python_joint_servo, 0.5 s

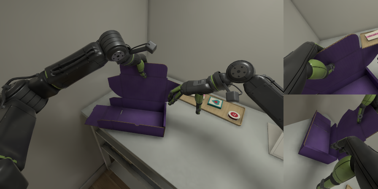R joints 73 27 -59 82 97 -73 -37, 522 -26 142, 3 14 -99, 9 99 14, 96, tips 15 -12 123, 21 101 126, 4 106 125, -12 103 123, -28 100 105. L joints 81 44 -61 104 57 -79 61, 571 153 220, 15 -23 -96, -99 -4 -14, 0, tips 16 -53 121, 21 -65 124, 4 -64 124, -12 -64 121, -28 -89 109. Torso joints 322. Base. Head 17 39. Camera 103 25 522, 74 22 -63, 29 -96 0
right.servo_j([1.275, 0.473, -1.021, 1.433, 1.693, -1.279, -0.647])
right.gripper.move(0.096)
right.move_thumb(0.015, -0.012, 0.123)
right.move_index(0.021, 0.101, 0.126)
right.move_middle(0.004, 0.106, 0.125)
right.move_ring(-0.012, 0.103, 0.123)
right.move_little(-0.028, 0.100, 0.105)
left.servo_j([1.413, 0.763, -1.060, 1.817, 0.987, -1.380, 1.057])
left.gripper.move(0.000)
left.move_thumb(0.016, -0.053, 0.121)
left.move_index(0.021, -0.065, 0.124)
left.move_middle(0.004, -0.064, 0.124)
left.move_ring(-0.012, -0.064, 0.121)
left.move_little(-0.028, -0.089, 0.109)
torso.move(0.322)
base.move(0.000, 0.000, 0.000)
head.move(0.291, 0.686)

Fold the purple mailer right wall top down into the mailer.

right.servo_j([1.275, 0.471, -1.022, 1.428, 1.693, -1.280, -0.649])
right.move_index(0.021, 0.106, 0.124)
right.move_ring(-0.012, 0.106, 0.122)
right.move_little(-0.028, 0.104, 0.102)
left.servo_j([1.427, 0.707, -1.062, 1.670, 1.075, -1.402, 0.986])
left.move_thumb(0.019, -0.075, 0.107)
left.move_index(0.020, -0.050, 0.119)
left.move_middle(0.004, -0.056, 0.121)
left.move_ring(-0.012, -0.063, 0.121)
left.move_little(-0.028, -0.089, 0.110)
head.move(0.290, 0.687)
